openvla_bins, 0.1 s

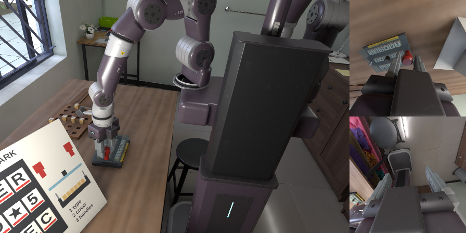R 428 -195 1081, -10 83 54, 99 12 -1, 94. L -243 119 845, -10 83 55, -52 42 -74, 37. Base. Camera 661, 10 -83 -54

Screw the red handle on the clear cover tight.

128 128 128 128 128 128 255 128 128 127 132 95 106 99 128 128 128
